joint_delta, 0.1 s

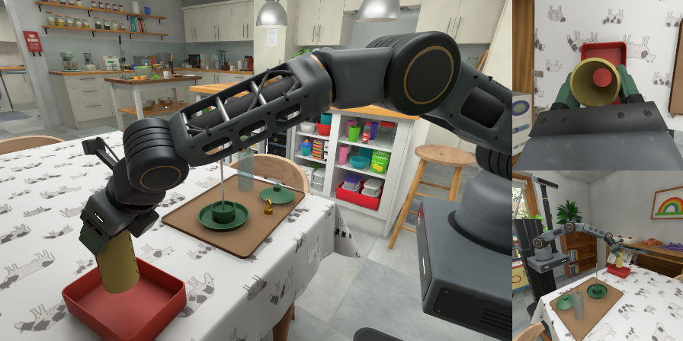R joints -38 59 53 -34 39 -125, 659 387 181, 63 5 -78, 8 -100 0, 57. Torso joints 500. Camera 290 600 444, 41 -82 -40, -89 -45 1

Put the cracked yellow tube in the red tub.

R501525505481474526490
